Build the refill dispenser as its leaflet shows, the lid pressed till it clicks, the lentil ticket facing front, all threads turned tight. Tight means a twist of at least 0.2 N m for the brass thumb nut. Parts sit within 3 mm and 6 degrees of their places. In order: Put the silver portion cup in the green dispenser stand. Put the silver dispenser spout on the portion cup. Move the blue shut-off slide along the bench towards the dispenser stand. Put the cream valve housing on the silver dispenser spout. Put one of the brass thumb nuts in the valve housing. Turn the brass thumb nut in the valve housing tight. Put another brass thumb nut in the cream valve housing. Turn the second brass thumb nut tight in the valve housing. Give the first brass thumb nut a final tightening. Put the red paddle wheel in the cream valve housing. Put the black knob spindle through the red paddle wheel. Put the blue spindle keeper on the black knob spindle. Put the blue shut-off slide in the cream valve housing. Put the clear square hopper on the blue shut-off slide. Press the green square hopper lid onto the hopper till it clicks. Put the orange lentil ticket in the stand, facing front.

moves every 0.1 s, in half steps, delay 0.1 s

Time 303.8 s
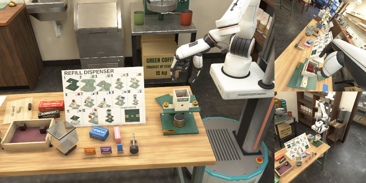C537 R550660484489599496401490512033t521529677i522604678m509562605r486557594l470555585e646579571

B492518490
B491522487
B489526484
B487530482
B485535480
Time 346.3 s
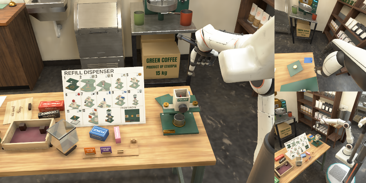C537 R569671521478597510541500591027t521533676i522600678m509562605r486557594l470556585e588588383

R535534541503466507500
R535546546503468507500
R539570559504470509500
R536594567502474510500
R530612563502482510500
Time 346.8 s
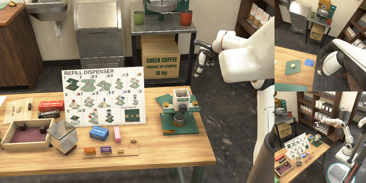C537 R578685535471596503511500599027t521533676i522600678m509562605r486557594l470556585e595601402

R516612548504492509500
R504602531
R496586520
R491566509
R491544504
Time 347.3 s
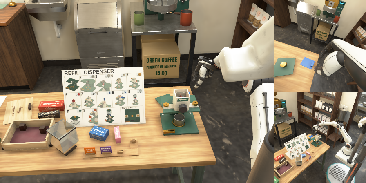C537 R580712545466594501504500600027t521533676i522600678m509562605r486557594l470556585e598616415

R494522501
R499510498501502502500
hold
hold
R499498498
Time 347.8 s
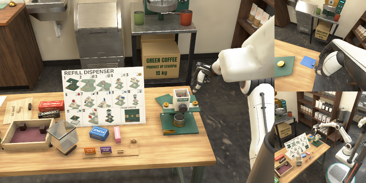C537 R579717546465594502505500600027t521533676i522600678m509562605r486557594l470556585e598617416

hold
hold
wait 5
R490516502
R484534508499498498500
R481542507
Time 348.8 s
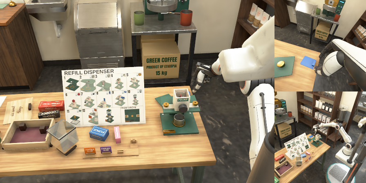C537 R577719546466594502505500600027t521533676i522600678m509562605r486557594l470556585e597620418

R486534502502500499500
R488526499
R493518499
hold
R499500498
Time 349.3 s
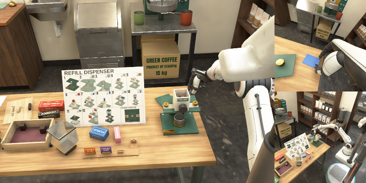C537 R574728547466594501504500600027t521533676i522600678m509562605r486557594l470556585e595623420

hold
hold
Rt500503500i500498500
Rt500505500i500496500
Rt500505500i500496500
Rt500504500i500495500
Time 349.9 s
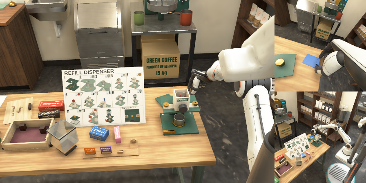C537 R574728547466594502505500600022t521537676i522598678m509562605r486557594l470556585e595623420

Rt500503500i500495500
Rt500503500i500495500
Rt500503500i500495500
Rt500503500i500495500
Rt499500500i499499500
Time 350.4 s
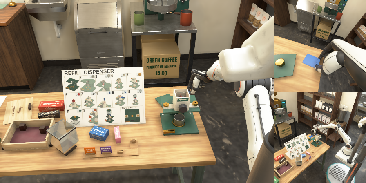C537 R574727547466594502505500600014t522541676i522591678m509562605r486557594l470556585e595623420

Rt500511497i501488496m500500498r500500498l500500498
Rt502524493i504476492m500499495r500500496l500500496
Rt504534488i506468487r500500496l501500496
Rm500500495r500500496l501501496
Rt504533488i505468487m500500495r500500496l501501496
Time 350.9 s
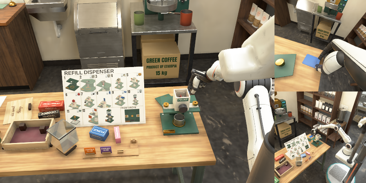C537 R574728547466594502505500600010t521543676i523588678m509561601r486557590l470556581e595623420

Rm500500496r500501496
R501498497m500500496r500501496l500501497
Rm500500496r499501496l500501497
R501494497t506532489m500500496r499501496l500501497
R501476497t507532489m500501496l500501497
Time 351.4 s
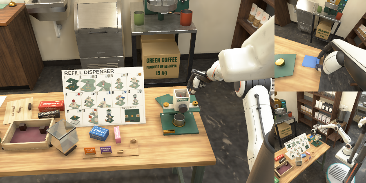C537 R574727547466594502505500600009t520545676i528588678m509562593r486558583l470558575e595623420

R501452497i500467486r500502498l500501498
R502424495t508532488m500502498r500502498
R503402492
R507386486
R510380478
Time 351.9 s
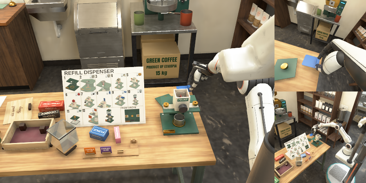C537 R574710546466594502505499600011t522544676i526588678m509564589r486560580l469559573e595613413

R516378468498498501500
R520382458498496501500t507532489r499501499
R527390445
R532396432500496500500
R538412416497494499500
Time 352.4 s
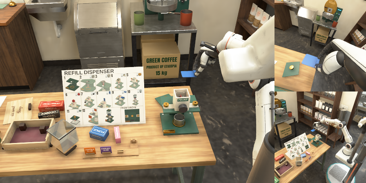C537 R580679535466594503504499600011t524544676i526588678m509564589r485561579l469559572e597597397

R540432406497492499500
R540454393498492501500
R536476384498492501500
R524502383496492500500
R509522392496492500500
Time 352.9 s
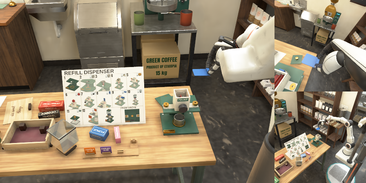C537 R590666508466594502499497600011t525544676i526588678m509564589r485561579l469559572e598584372

R493536410
R480536434496496502500
R472536454496496500500
R470532468497496499500
R467528478
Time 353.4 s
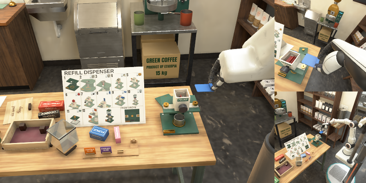C537 R586675489466594500495498600011t525544676i526588678m509564589r485561579l469559572e596581361

R468524484
R478516490
R489506494t505533488i501468487
hold
hold
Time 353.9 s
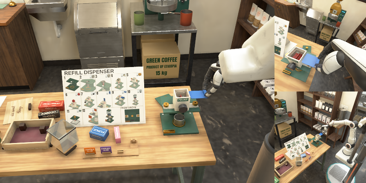C537 R580680486466594499494499600011t527544676i522588677m509564589r485561579l469559572e595580360

hold
hold
Rt500533488
hold
hold
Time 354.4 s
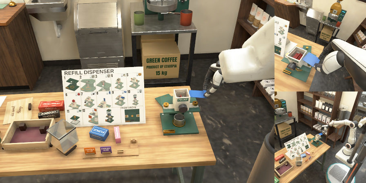C537 R580680486466594499494499600011t527544676i522588678m509564589r485561579l469559572e595580360

R499498498502494499500
R499498498504488500500
R501500497504486500500t499533488
R501500497504486500500
R501500497504490500500
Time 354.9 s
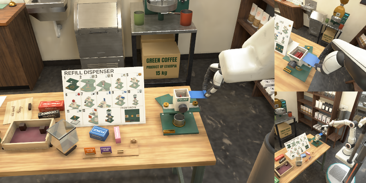C537 R580680486467594499485496599011t526544676i522588678m509564589r485561579l469559572e595581362

hold
R501500497500498500500
hold
hold
Rt500532488
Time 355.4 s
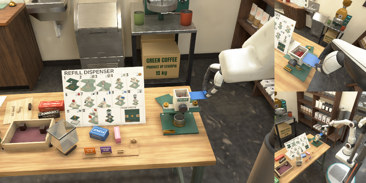C537 R580680486467595499482495598011t525544676i522588678m509564589r485561579l469559572e596581362

hold
hold
hold
R497496499
R496496502
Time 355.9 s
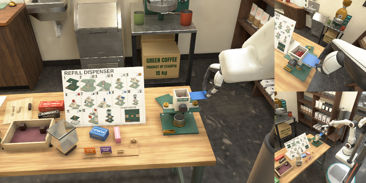C537 R580680486467594499482495598011t524544676i522588678m509564589r485561579l469559572e596581362

R495496503t500532488i506467487
R494498501
R495498498
R496498497
R496496497
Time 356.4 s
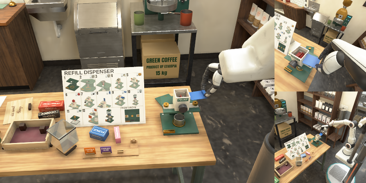C537 R578680487467594499482495598011t521544676i522588678m509564589r485561579l469559572e595581362

R494498496
R492498497
R490498498
R488498499
R501498497
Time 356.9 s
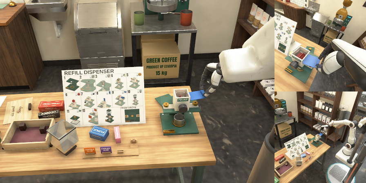C537 R576679487468595499482495598010t520545676i522589678m509564589r485561579l469559572e595581362

R505500496
hold
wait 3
R499498498
R495498498
R492498497
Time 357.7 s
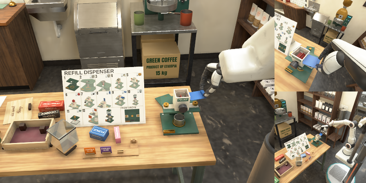C537 R576679487467595499482495598010t520545676i522589678m509564589r485561579l469559572e595581362

R488500497
R485500496
R501498497t507531489
R504500494
hold
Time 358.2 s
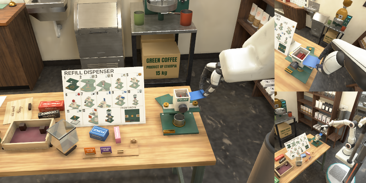C537 R576679487467595499482495598010t520545676i522589678m509564589r485561579l469559572e595581362

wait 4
R494500496
R489500496
R485500496
R482500495
R481500491
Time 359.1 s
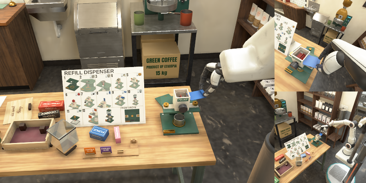C537 R576679487468595499482495598010t518546675i522590678m509564589r485561579l469559572e595581362

R500500496500500500500t509530489
Rt507530489
hold
hold
hold
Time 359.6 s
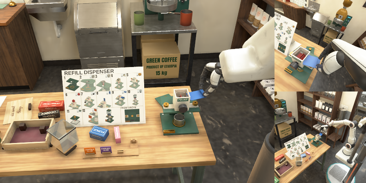C537 R576679487468595499482495598010t518546675i522590678m509564589r485561579l469559572e595581362

hold
R503502496
R508502498499500503500
R506500499
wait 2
R502498499
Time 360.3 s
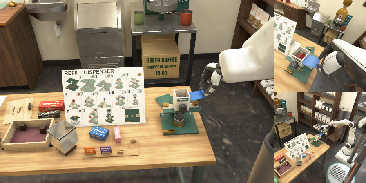C537 R577680487467594499482495598010t519545675i522590678m509564589r485561579l469559572e595581363

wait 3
Rt504531489
hold
R501498497500504500500
R502498495498508501500
R501500493498510501500
R502500495498512501500
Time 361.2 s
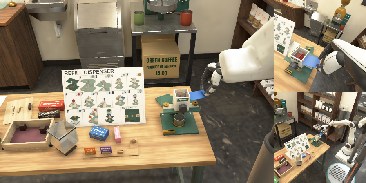C537 R577680487466594499487496599010t519545675i522590678m509564589r485561579l469559572e595581361

R502500495498512501500
R504498494498510501500
R504500494498510501500
R502500495498510501500
R502500495500508500500
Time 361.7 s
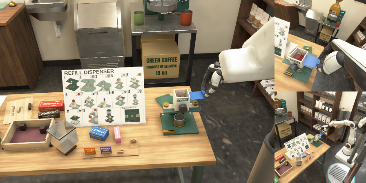C537 R577680486465594501498498600010t518545675i522590678m509564589r485561579l469559572e594580359

R501498497500506500500
R502498499
Rt503531489
hold
hold
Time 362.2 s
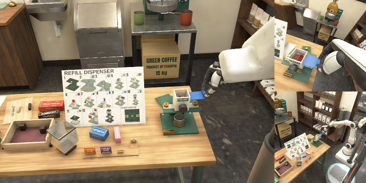C537 R578680486465594502501498600010t518545675i522589678m509564589r485561579l469559572e594580358

hold
R501498497498504501500
R501496497498506501500
R499496498499506498500
R499498498499504498500
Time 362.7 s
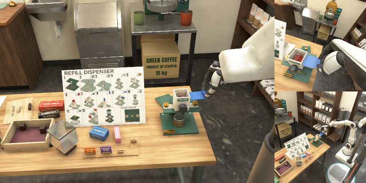C537 R578680486465594502504499600010t516545675i522589678m509564589r485561579l469559572e594580357

hold
hold
hold
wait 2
R504498498500502500500
R505498497501504502500
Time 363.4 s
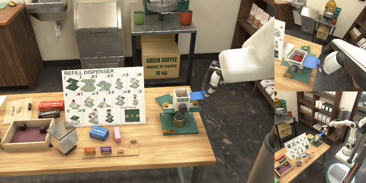C537 R578680486466594502505499600010t516545675i522589678m509564589r485561579l469559572e594580357

R505498496501506502500
R502498495499506503500t506531489
R500498496499506503500
R502498495501506502500
hold
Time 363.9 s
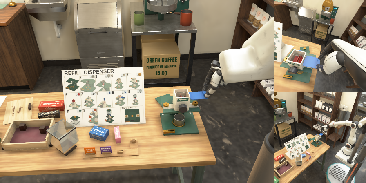C537 R578680485464593504511500599010t517545675i522589678m509564589r485561579l469559572e594579355

hold
R500498500
hold
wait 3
R500498500
R499500503
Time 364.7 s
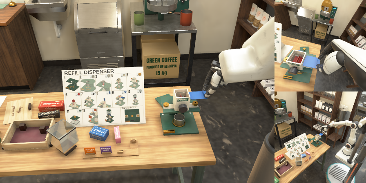C537 R578679485464593505511499599010t517545675i522589678m509564589r485561579l469559572e593579355

R499500503
hold
hold
hold
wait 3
Rt507531489
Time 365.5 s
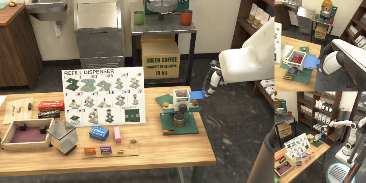C537 R578680486464593505511499599010t517545675i522589678m509564589r485561579l469559572e594580356

R497498499
hold
R495500498
R495500498
R495498498
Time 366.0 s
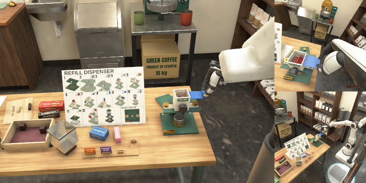C537 R577680486464593505511499599010t518545675i522589678m509564589r485561579l469559572e593580356

R495498498
R492498497
R490498498
R490498498
R490498498
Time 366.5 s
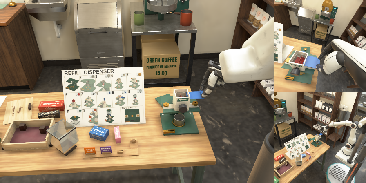C537 R575680486464593505511499599010t518545675i522589678m509564589r485561579l469559572e593579355

R490498498
R490498498
R490498498
R490498498
R490498498
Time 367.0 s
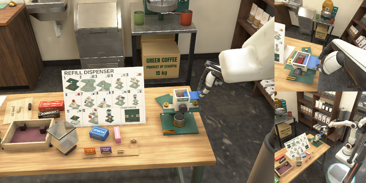C537 R572680486464593505511499599010t518545675i522589678m509564589r485561579l469559572e593579355

R490498498
R490498498
R490498498
R490498498
R490498498
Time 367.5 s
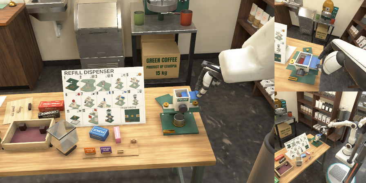C537 R569679486464593505511499599010t518545675i522589678m509564589r485561579l469559572e592579355

R490498498
R490500498
R490500498
R490498498
R490498498
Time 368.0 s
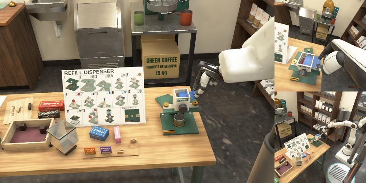C537 R566680485464593505511499599010t518545675i522589678m509564589r485561579l469559572e592579355

R490498498
R490498498
R492498497
R492498497
R490498498
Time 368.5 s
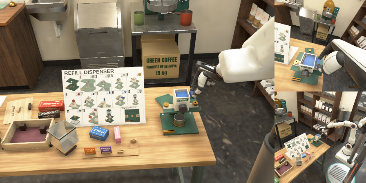C537 R563679485464593505511499599010t518545675i522589678m509564589r485561579l469559572e592579354

R490498498
R492498497
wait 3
Rt503516495i502483495
Rt501500500i500499500
Rt500499500i500501500
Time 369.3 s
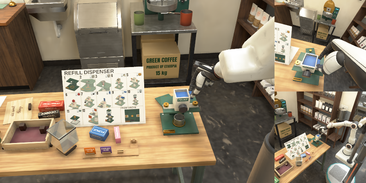C537 R561679485464593505511499599011t517545675i522591679m509564589r485561579l469559572e592579354

Rt500499500i500501500
Rt500498500i500501500
Rt501497500i500502499
Rt503491500i500507499m500499506r500500504l501498503
Rt505490501r500498505l501496505
Rt506490502i500503500m500498511r500497510l500499506
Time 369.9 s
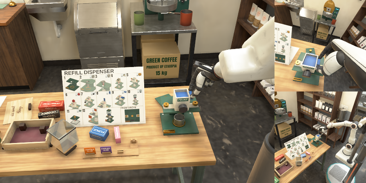C537 R561679485464593505511499599021t517539675i522599678m509563594r485560583l469557576e592579354

R499500498t507491502m499499510l500499504
Rt507492502m499500503r500501505
Rt507493501m500500503r500500503l501500502
Rt508493501m500500503r500500503l501500502
Rt508493502i499499500l501500502
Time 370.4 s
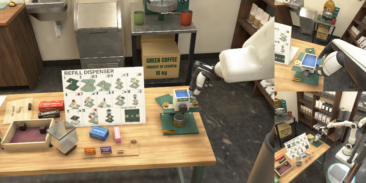C537 R562679485464593505511499599024t519535676i522599678m509561604r486558592l469556581e592579355

Rt508493502l501500502
R498486496t509485501i500507500r500499501l501500503
R503464496t509477500i500512500
R497444493500500500500t510471499i500516500m500500501
R484434490499496498500t499483499i500517500
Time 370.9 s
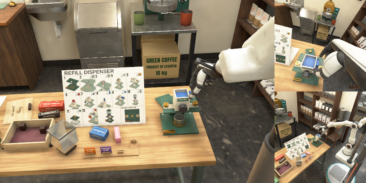C537 R562675485464593505511499599047t528517677i522608678m509562605r486557594l470556584e592579353

R451446485499490498500t494491500i500517500
R412470477499482494500t493493501i500516500
R384492470500476491500t496495500
R377500469501472493500
R377504469499472494500
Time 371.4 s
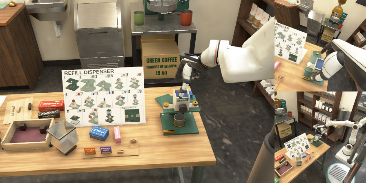C537 R542666479469595500496499600076t522500677i521632678m509561606r486557594l470556584e591579349

R377508469499472494500
R375510468501474493500
R377510469504474494500
R377510469502474495500
R379512468502474495500
